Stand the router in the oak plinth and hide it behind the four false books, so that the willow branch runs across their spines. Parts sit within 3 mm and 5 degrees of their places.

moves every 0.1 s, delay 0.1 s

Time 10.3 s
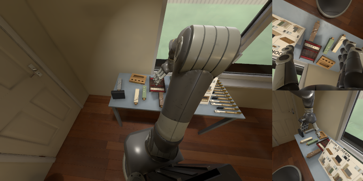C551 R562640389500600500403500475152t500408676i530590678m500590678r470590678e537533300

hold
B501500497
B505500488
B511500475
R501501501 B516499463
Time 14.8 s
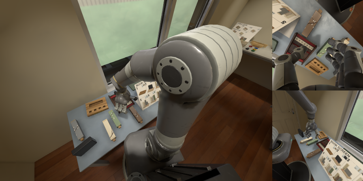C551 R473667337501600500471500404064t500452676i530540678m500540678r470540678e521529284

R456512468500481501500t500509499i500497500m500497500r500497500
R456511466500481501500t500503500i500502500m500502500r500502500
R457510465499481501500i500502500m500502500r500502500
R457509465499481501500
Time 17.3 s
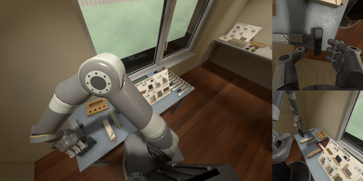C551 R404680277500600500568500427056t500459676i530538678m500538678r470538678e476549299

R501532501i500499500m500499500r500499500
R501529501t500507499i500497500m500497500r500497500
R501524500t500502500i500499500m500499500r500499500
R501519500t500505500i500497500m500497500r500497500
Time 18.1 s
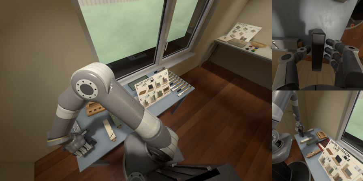C551 R404698277500600500568500427048t500464675i530535678m500535678r470535678e468557300

hold
R500501500t500503500i500496500m500496500r500496500
R500502500t500511500i500488500m500488500r500488500
hold
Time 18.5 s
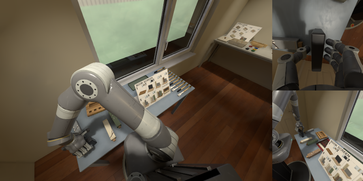C551 R404698277500600500568500427046t500464675i530533678m500533678r470533678e468557300

Rt500511500i500488500m500488500r500488500
Rt500499500i500501500m500500499r500499500
R500498500t500507498i500498499m500497499r500497499
R500491500t500516494i500494497m500494497r500494497
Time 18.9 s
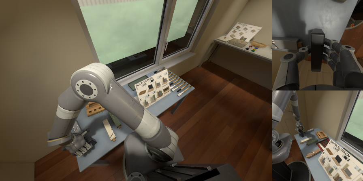C551 R404698277500600500568500427033t500469676i530526678m500526678r470526679e468557300

R500480500t500522492i500490496m500490497r500490496
R501468500i500490497
R500461500i500489497m500489497r500489497
R500467500
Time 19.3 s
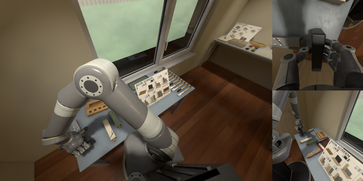C551 R404686277500600500568500427030t500472675i530525678m500525678r470525678e475551299

R500478500
R500490501
R500496500
hold
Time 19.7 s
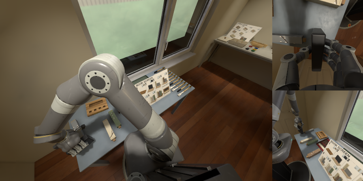C551 R404681277500600500568500427030t500472675i530525678m500525678r470525678e478548299

hold
hold
R500497506500505500500
R501494513500511500500
R502492521499519500500e508494498
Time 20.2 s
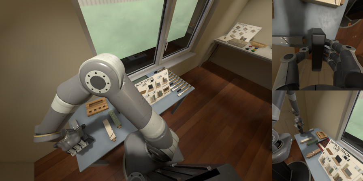C551 R405680280500600500562500422030t500472675i530525678m500525678r470525678e479548299

R503491527499525500500e509494499
R501491529500528500500
R500493530500530500500
R499494530500531500500
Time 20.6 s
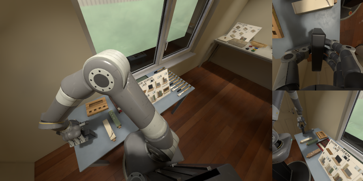C551 R405677292500600499525499403030t500472675i530525678m500525678r470525678e482546299

R499494530500532500500
R498495530500532500500
R497497529500531500500
R496498528500531500500
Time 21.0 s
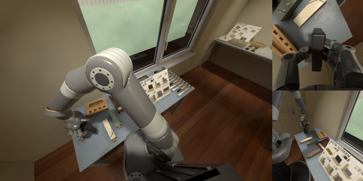C551 R404675305500600499476499403030t500472675i530525678m500525678r470525678e483546300

R496498528501532501500
R495498528501532501500
R495498528500531500500
R494499528500531500500
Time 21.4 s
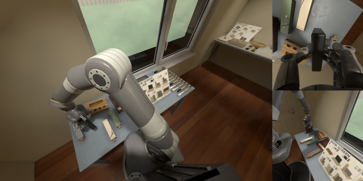C551 R402675318499600499433499426030t500472675i530525678m500525678r470525678e481548302

R494501528501531501500
R494501527501532501500
R493500527500532501500
R493501528500531501500
